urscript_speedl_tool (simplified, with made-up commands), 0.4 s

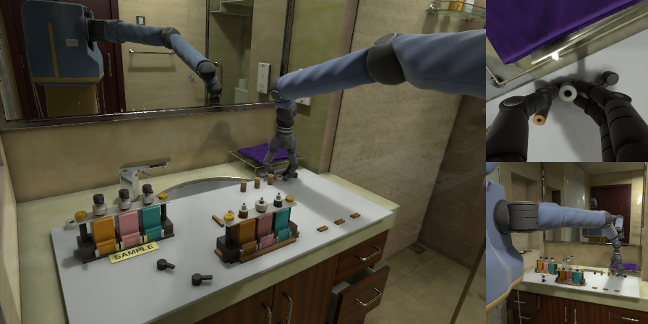R 180 509 1175, 0 100 0, 99 0 11, 25, tips 0 -25 176, 15 22 178, -15 23 178. Base. Camera 1348, 2 37 93, 100 -6 0

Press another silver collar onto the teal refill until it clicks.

speedl(in_tool([0.000, 0.000, -0.031, 0.00, 0.00, 0.02]), a=5)
rq_move(246)
set_thumb([0.000, 0.061, -0.029])
set_index([0.000, -0.047, -0.019])
set_middle([0.000, -0.045, -0.017])
set_base([0.000, 0.000, 0.000])
